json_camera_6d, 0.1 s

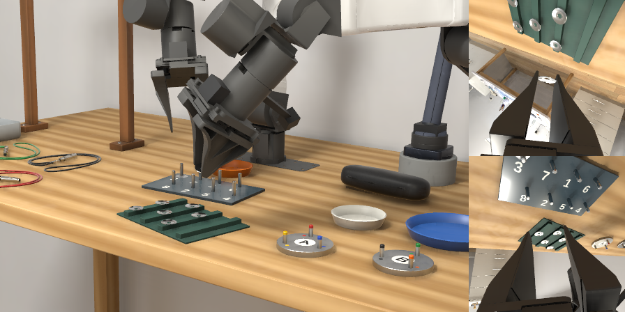R -84 -53 1305, 7 98 -21, 100 -7 3, 40. L -40 13 1074, -66 71 24, 45 63 -64, 21. Camera 350, 2 -97 -22
{"right": {"position": [-0.084, -0.053, 1.305], "rotation": [-0.018, 0.209, 0.978, 0.997, -0.067, 0.033], "gripper": 0.040}, "left": {"position": [-0.040, 0.013, 1.074], "rotation": [0.606, 0.309, 0.733, 0.448, 0.629, -0.635], "gripper": 0.021}}

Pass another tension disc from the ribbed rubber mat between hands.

{"right": {"position": [-0.079, -0.059, 1.290], "rotation": [-0.005, 0.337, 0.941, 0.994, -0.099, 0.040], "gripper": 0.040}, "left": {"position": [-0.037, 0.003, 1.077], "rotation": [0.597, 0.218, 0.772, 0.444, 0.712, -0.544], "gripper": 0.019}}
